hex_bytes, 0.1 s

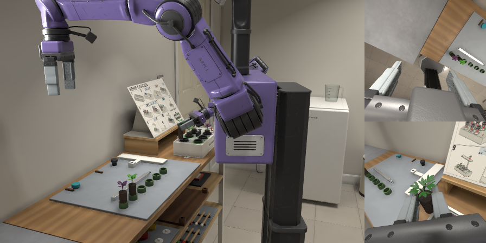R -10 450 1696, -86 37 -34, -36 1 93, 28. L -326 129 912, 0 100 0, 7 0 100, 94. Base. Camera 613, 0 24 97, 100 1 0

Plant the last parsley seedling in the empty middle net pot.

7988896CA78B805830C0E800800800800800800000800800800
